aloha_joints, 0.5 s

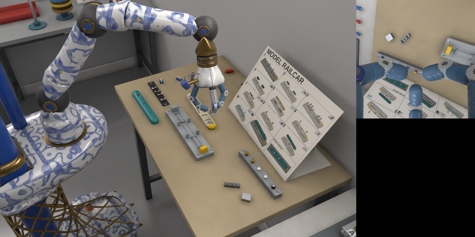R joints 35 29 -15 69 -10 75 -107, 398 -437 253, -12 -29 -95, 46 83 -31, 22, tips 0 -20 132, 16 9 132, -16 9 132. Torso joints 541. Base. Camera -159 -1013 950, 44 60 -67, 78 -62 -3
[0.612, 0.509, -0.268, 1.208, -0.166, 1.305, -1.873, 0.15, 0.000, -0.020, 0.132, 0.016, 0.009, 0.132, -0.016, 0.009, 0.132, 0.541, 0.000, 0.000, 0.000]

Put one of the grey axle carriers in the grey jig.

[0.938, 0.858, -0.047, 1.023, -0.040, 1.169, -1.833, 0.19, 0.000, -0.021, 0.133, 0.019, 0.011, 0.133, -0.019, 0.011, 0.133, 0.541, 0.000, 0.000, 0.000]
